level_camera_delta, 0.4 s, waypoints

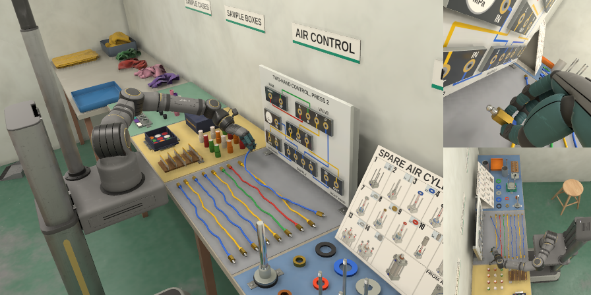R 14 798 1446, 39 91 -13, 49 -33 -81, 8, tips 12 28 103, 19 49 105, 3 49 104. Base. Camera 881, -6 48 88, 99 12 0

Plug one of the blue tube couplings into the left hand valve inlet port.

R517505508500508499492t503515494i498489496m500496498 B500500500
